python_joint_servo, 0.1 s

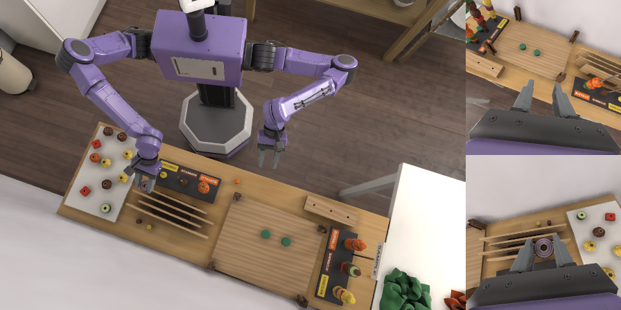R joints 140 23 47 103 -73 -70 -71, 604 -133 213, 65 -17 -74, -26 -97 0, 38. L joints 152 85 53 135 52 92 23, 473 301 249, 67 0 -74, 0 -100 0, 39. Torso joints 699. Base. Camera 701 207 1303, -23 -3 -97, -12 99 0
right.servo_j([2.450, 0.401, 0.816, 1.799, -1.278, -1.215, -1.247])
right.gripper.move(0.038)
left.servo_j([2.656, 1.482, 0.929, 2.351, 0.906, 1.602, 0.405])
left.gripper.move(0.039)
torso.move(0.699)
base.move(0.000, 0.000, 0.000)

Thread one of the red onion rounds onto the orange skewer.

right.servo_j([2.446, 0.243, 0.906, 1.705, -1.161, -1.271, -1.221])
right.gripper.move(0.037)
left.servo_j([2.657, 1.482, 0.931, 2.349, 0.908, 1.603, 0.403])
